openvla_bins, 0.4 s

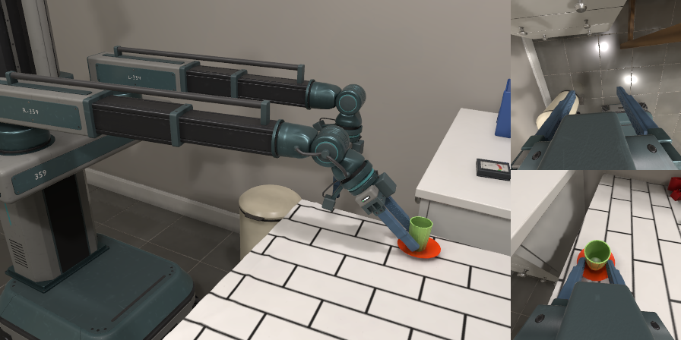R 302 129 891, 68 73 8, -34 41 -84, 40. L 232 42 1234, 0 90 44, -50 38 -78, 80. Camera 1273, 0 -90 -44

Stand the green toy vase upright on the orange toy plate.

112 116 128 122 134 116 255 128 128 128 128 128 128 255
